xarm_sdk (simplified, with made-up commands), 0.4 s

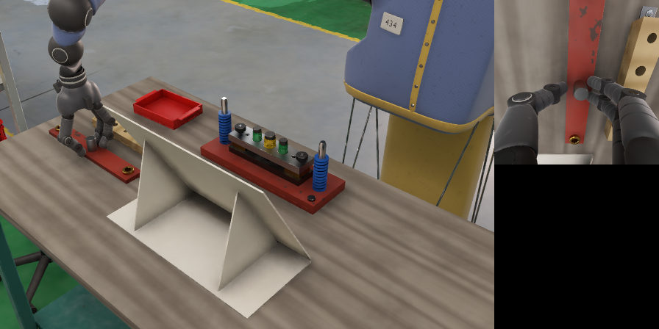R 809 -491 883, -4 -1 -100, -100 -4 4, 34, tips 0 -27 177, 15 28 178, -15 29 177. Camera 1372 626 1651, -58 -57 -58, -70 72 -1
arm.set_servo_cartesian([808.6, -490.8, 882.7, 177.9, -0.3, -87.7])
arm.set_gripper_position(188)
arm.move_thumb(0.0, -27.4, 176.6)
arm.move_index(15.2, 28.4, 177.6)
arm.move_middle(-15.2, 29.1, 177.5)

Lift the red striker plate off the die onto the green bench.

arm.set_servo_cartesian([807.3, -491.1, 906.9, 177.9, -0.2, -87.7])
arm.set_gripper_position(189)
arm.move_thumb(0.0, -27.1, 176.7)
arm.move_index(15.2, 28.1, 178.3)
arm.move_middle(-15.2, 28.0, 178.1)
